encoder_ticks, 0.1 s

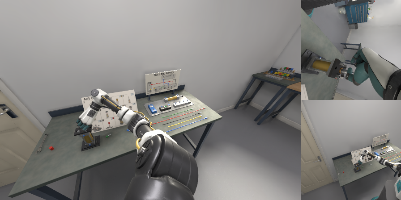R joints 34 45 76 94 -95 -124, 537 -384 1059, 65 26 -71, -37 93 0, 8, tips 18 30 106, 18 63 108, 6 43 74, -10 40 66, -22 39 59. Torso joints 444. Base. Head -74 35. Camera 16 -91 1564, 22 -79 -57, -96 -27 0
2430,2556,2917,3117,970,642,8,18,30,106,18,63,108,6,43,74,-10,40,66,-22,39,59,444,0,0,2048,1200,2444

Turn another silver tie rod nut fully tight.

2426,2545,2902,3103,970,618,8,18,31,106,17,63,108,6,43,73,-10,40,66,-21,39,59,444,0,0,2048,1201,2445
